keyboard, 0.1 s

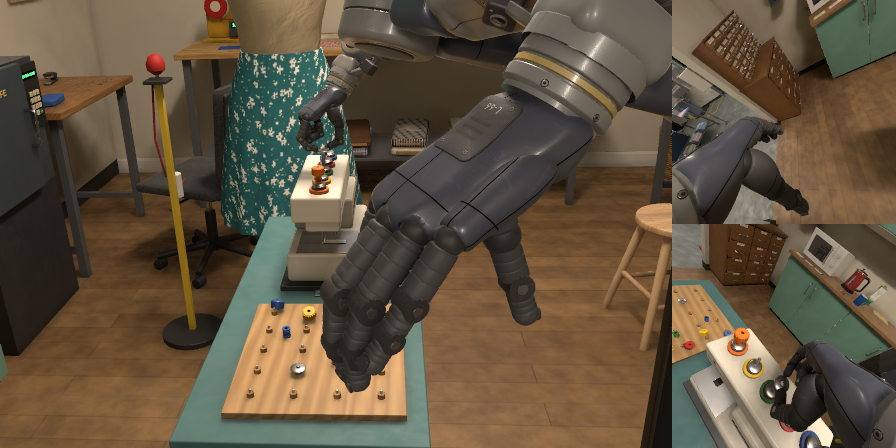R -46 412 1368, 5 99 -13, -93 0 -35, 11, tips 18 28 107, 18 63 109, 7 45 63, -10 43 56, -22 42 51. L 51 210 337, 0 100 0, 95 0 31, 96, tips 15 12 123, 21 -106 124, 4 -106 125, -13 -107 122, -28 -104 102. Base. Camera 661, -2 39 92, 100 4 0

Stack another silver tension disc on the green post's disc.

R> f2 x11
